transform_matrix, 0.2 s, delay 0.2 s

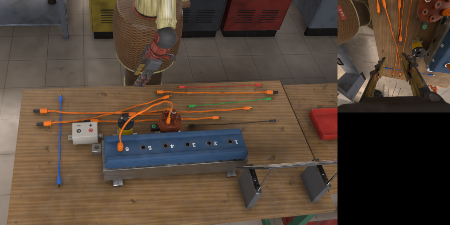R 509 -131 1096, -19 -29 -94, 98 0 -20, 49. Base. Camera 1589 -351 2262, -59 21 -78, 20 97 11
matrix: -0.062 0.980 -0.191 0.509 0.957 0.003 -0.291 -0.131 -0.285 -0.201 -0.937 1.096; gripper: 0.049
base: 0.000 0.000 0.000

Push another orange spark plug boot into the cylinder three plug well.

matrix: -0.062 0.980 -0.190 0.508 0.957 0.004 -0.292 -0.131 -0.285 -0.200 -0.937 1.060
